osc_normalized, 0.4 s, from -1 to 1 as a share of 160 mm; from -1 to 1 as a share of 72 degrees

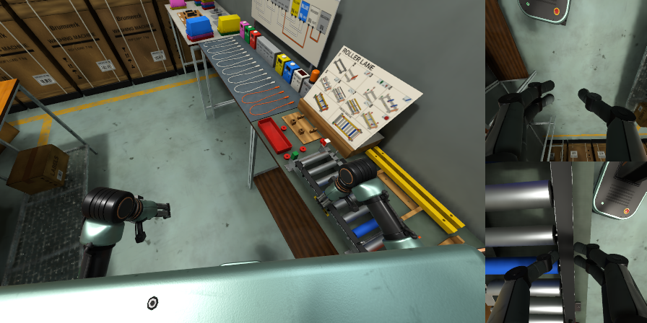R 355 -360 62, 2 -5 -100, -33 94 -5, 21, tips 0 -19 146, 12 19 146, -12 19 147. L 330 270 129, 21 0 -98, -15 99 -3, 36, tips 0 27 145, 12 -26 146, -12 -26 147. Base. Camera 122 -6 731, 56 -5 -83, -8 -100 0

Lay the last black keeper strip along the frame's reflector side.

[-0.001, 0.000, 0.116, 0.000, 0.000, 0.000, 0.52, 0.000, -0.023, 0.001, 0.000, 0.018, 0.001, 0.000, 0.016, 0.001, 0.000, 0.000, 0.000, 0.000, 0.000, 0.000, 0.43, 0.000, 0.000, 0.000, 0.000, 0.000, 0.000, 0.000, 0.000, 0.000, 0.000, 0.000, 0.000]
